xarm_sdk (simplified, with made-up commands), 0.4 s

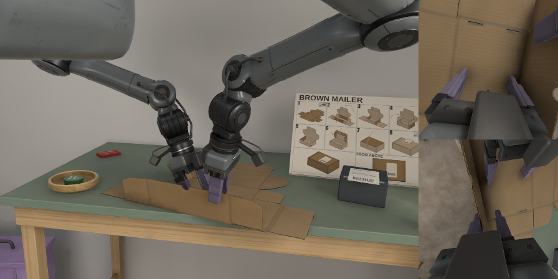R 422 -77 72, 17 19 -97, 98 8 19, 32. L 491 16 19, 3 -40 -91, -100 -8 0, 90. Base. Camera -244 -423 376, 85 48 -23, 49 -87 2
right.set_servo_cartesian([421.6, -76.5, 71.9, 168.8, -10.0, 96.5])
right.set_gripper_position(290)
left.set_servo_cartesian([491.3, 16.3, 19.3, -180.0, -23.9, -85.4])
left.set_gripper_position(814)
base.move(0.0, 0.0, 0.0)

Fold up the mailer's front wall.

right.set_servo_cartesian([415.3, -77.2, 56.5, 179.6, -9.9, 94.2])
right.set_gripper_position(1)
left.set_servo_cartesian([487.1, 16.9, 9.5, -180.1, -23.6, -85.9])
left.set_gripper_position(817)
base.move(0.1, 0.0, 0.0)
